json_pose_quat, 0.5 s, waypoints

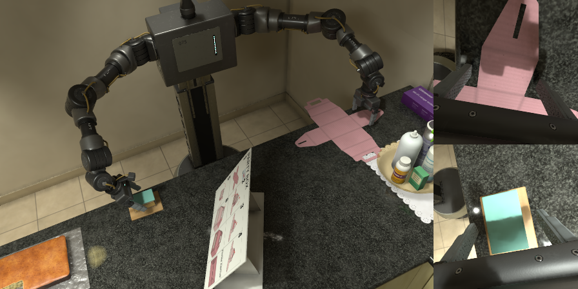R 590 -431 60, -1 50 -87, 100 1 -1, 97. L 532 617 24, -1 0 -100, 100 5 -1, 107. Camera 1531 -329 1217, -67 17 -72, 34 93 -10
{"right": {"position": [0.590, -0.431, 0.060], "rotation": [0.185, -0.681, -0.686, -0.179], "gripper": 0.097}, "left": {"position": [0.532, 0.617, 0.024], "rotation": [0.003, -0.689, -0.725, 0.002], "gripper": 0.107}}

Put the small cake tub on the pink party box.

{"right": {"position": [0.589, -0.415, 0.035], "rotation": [0.185, -0.681, -0.685, -0.180]}, "left": {"position": [0.532, 0.617, 0.008], "rotation": [0.002, -0.689, -0.725, 0.000]}}
